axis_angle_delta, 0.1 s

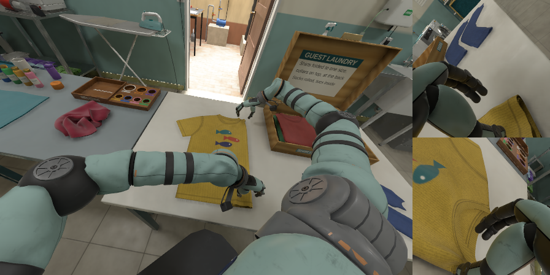R 491 -577 856, 0 0 -100, 77 64 0, 44, tips 12 11 105, 18 67 105, 4 68 105. L 184 -298 854, -9 -10 -99, 48 87 -13, 43, tips 12 -12 104, 18 -68 105, 3 -68 105. Base. Head -34 40. Camera 158 -52 1312, 50 -43 -75, -56 -83 10

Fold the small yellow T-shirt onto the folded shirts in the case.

right position: 1.3 1.4 1.3; rotation: 0.85 0.41 -0.32 0.1; gripper: 5.0; thumb: 0.0 -0.4 0.0; index: 0.0 0.3 0.0; middle: 0.0 0.3 0.0
left position: 1.3 1.4 1.1; rotation: 0.76 -0.65 0.00 3.5; gripper: 5.0; thumb: 0.0 0.4 0.0; index: 0.0 -0.3 0.0; middle: 0.0 -0.3 0.0
